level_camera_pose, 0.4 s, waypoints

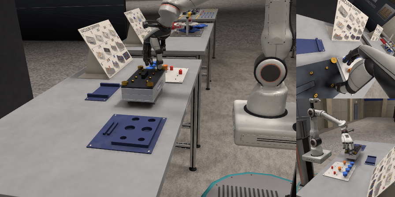R 13 361 1365, 1 100 0, -44 0 90, 85, tips 23 9 177, 34 115 178, 9 115 178, -14 57 94, -30 56 85. Base. Camera 468, -1 37 93, 100 4 0
R503590591501600500456500590085t500500500i500500500m500500500r500500500l500500500 B500500500

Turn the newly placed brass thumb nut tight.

R508590597500600500456500590070t500515500i500499500
